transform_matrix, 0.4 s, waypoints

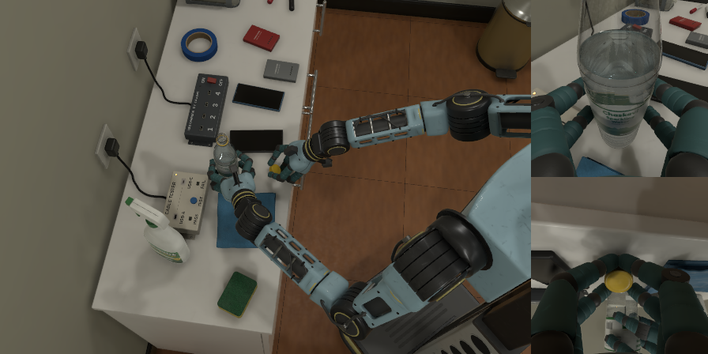R 531 216 25, 36 51 -78, -82 57 -1, 0, tips 19 -7 129, 19 6 129, -19 16 130, -19 -17 130. L 599 327 81, 90 -23 -38, -25 -97 0, 50, tips 19 33 131, 19 -34 131, -19 -34 131, -19 33 131. Camera 22 589 1314, 36 -23 -90, -58 -81 -2
right matrix: -0.443 -0.819 0.364 0.531 -0.640 0.574 0.511 0.216 -0.627 -0.007 -0.779 0.025; gripper: 0.000; thumb: 0.019 -0.007 0.129; index: 0.019 0.006 0.129; middle: -0.019 0.016 0.130; ring: -0.019 -0.017 0.130
left matrix: 0.366 -0.248 0.897 0.599 -0.091 -0.969 -0.231 0.327 0.926 0.003 -0.377 0.081; gripper: 0.050; thumb: 0.019 0.033 0.131; index: 0.019 -0.034 0.131; middle: -0.019 -0.034 0.131; ring: -0.019 0.033 0.131

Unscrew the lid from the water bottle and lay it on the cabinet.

right matrix: -0.444 -0.820 0.361 0.530 -0.641 0.572 0.512 0.217 -0.626 -0.004 -0.780 0.022; thumb: 0.019 -0.005 0.129; index: 0.019 0.002 0.127; middle: -0.019 0.023 0.131; ring: -0.019 -0.025 0.132
left matrix: 0.367 -0.248 0.896 0.599 -0.091 -0.969 -0.231 0.327 0.926 0.003 -0.378 0.081; gripper: 0.036; thumb: 0.019 0.026 0.130; index: 0.019 -0.021 0.129; middle: -0.019 -0.022 0.129; ring: -0.019 0.020 0.129
